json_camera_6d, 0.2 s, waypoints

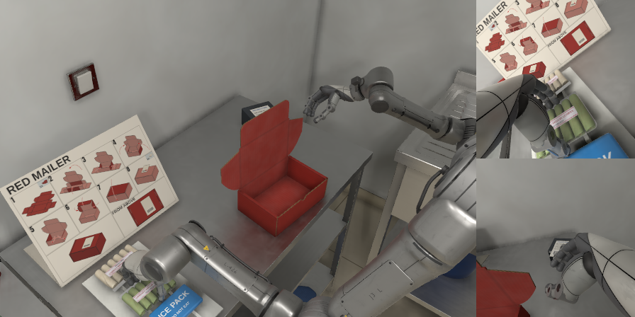R 244 -143 1441, -62 75 23, -45 -57 69, 34, tips 15 26 134, 24 76 135, 6 76 135, -12 76 131. L -225 316 1113, -1 77 64, 76 42 -49, 73, tips 10 1 134, 25 -87 136, 6 -88 136, -11 -87 131. Base. Camera 1001, 1 -77 -64
{"right": {"position": [0.244, -0.143, 1.441], "rotation": [-0.648, -0.321, -0.691, -0.447, -0.574, 0.686], "gripper": 0.034, "thumb": [0.015, 0.026, 0.134], "index": [0.024, 0.076, 0.135], "middle": [0.006, 0.076, 0.135], "ring": [-0.012, 0.076, 0.131]}, "left": {"position": [-0.225, 0.316, 1.113], "rotation": [0.645, -0.483, 0.592, 0.764, 0.418, -0.491], "gripper": 0.073, "thumb": [0.010, 0.001, 0.134], "index": [0.025, -0.087, 0.136], "middle": [0.006, -0.088, 0.136], "ring": [-0.011, -0.087, 0.131]}, "base": [0.000, 0.000, 0.000]}

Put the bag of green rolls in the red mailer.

{"right": {"position": [0.243, -0.143, 1.440], "rotation": [-0.649, -0.319, -0.691, -0.447, -0.574, 0.686], "gripper": 0.033, "thumb": [0.015, 0.027, 0.134], "index": [0.024, 0.076, 0.135], "middle": [0.006, 0.076, 0.135], "ring": [-0.012, 0.076, 0.131]}, "left": {"position": [-0.224, 0.324, 1.118], "rotation": [0.645, -0.488, 0.588, 0.764, 0.437, -0.475], "gripper": 0.055, "thumb": [0.011, -0.022, 0.134], "index": [0.024, -0.078, 0.135], "middle": [0.006, -0.082, 0.134], "ring": [-0.011, -0.085, 0.131]}, "base": [0.000, 0.000, 0.000]}
